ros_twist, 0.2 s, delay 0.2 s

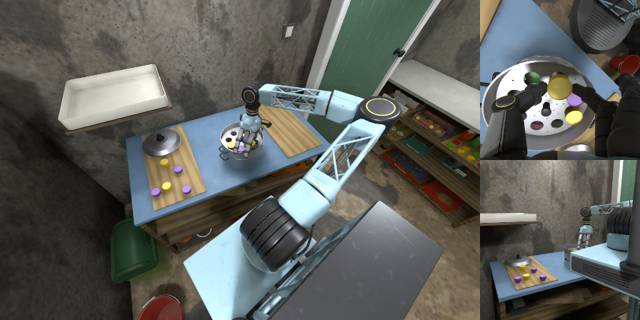R 510 -310 176, -12 9 -99, -38 91 13, 42, tips 0 -35 176, 30 110 168, 0 31 178, -30 110 168. Camera -1 157 925, 48 -37 -80, -61 -79 0

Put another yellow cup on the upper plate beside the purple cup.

twist: {linear: {x: -0.001, y: -0.004, z: -0.034}, angular: {x: 0.00, y: 0.00, z: 0.00}}
gripper: {position: 0.027}
thumb: {thumb_x: 0.000, thumb_y: 0.000, thumb_z: 0.000}
index: {index_x: 0.000, index_y: 0.000, index_z: 0.000}
middle: {middle_x: 0.000, middle_y: 0.000, middle_z: 0.000}
ring: {ring_x: 0.000, ring_y: 0.000, ring_z: 0.000}
